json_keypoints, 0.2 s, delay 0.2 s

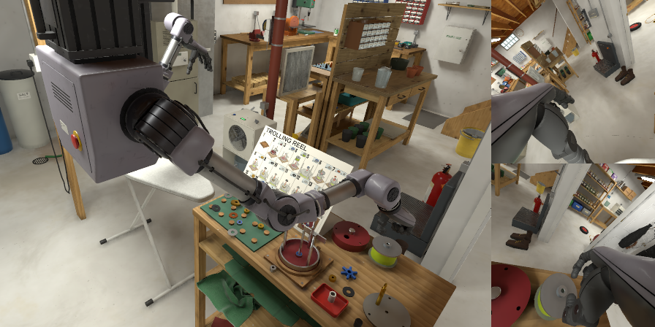R 639 -542 116, 0 2 -100, 89 -46 -1, 15, tips 15 25 108, 23 68 110, 5 43 74, -11 40 66, -27 38 60. L 593 425 416, 0 0 -100, -100 0 0, 96, tips 15 12 123, 26 -105 124, 5 -106 125, -16 -106 122, -40 -102 103. Base. Camera -273 -761 805, 62 60 -51, 73 -68 7
{"right": {"points": [639.4, -544.0, 235.9, 623.6, -533.9, 116.0, 655.0, -550.2, 115.8], "thumb": [15.1, 25.2, 108.0], "index": [22.8, 67.9, 109.8], "middle": [5.0, 43.4, 74.0], "ring": [-11.3, 40.3, 66.0], "little": [-27.1, 37.9, 59.7]}, "left": {"points": [592.6, 424.4, 535.6, 534.7, 424.6, 415.5, 650.7, 424.7, 415.6], "thumb": [15.0, 12.0, 123.1], "index": [25.9, -105.4, 124.4], "middle": [5.0, -106.2, 125.3], "ring": [-16.1, -106.4, 121.7], "little": [-39.7, -102.0, 103.2]}, "base": [0.0, 0.0, 0.000]}

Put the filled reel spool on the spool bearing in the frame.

{"right": {"points": [650.6, -549.3, 220.3, 635.7, -540.8, 100.2, 666.2, -558.5, 100.4], "thumb": [15.2, 25.7, 108.0], "index": [22.5, 67.9, 109.8], "middle": [5.0, 43.6, 73.7], "ring": [-11.4, 40.3, 66.1]}, "left": {"points": [592.5, 424.6, 535.4, 534.5, 424.7, 415.4, 650.5, 424.6, 415.4], "thumb": [15.0, 11.9, 123.1]}, "base": [0.0, 0.1, 0.000]}
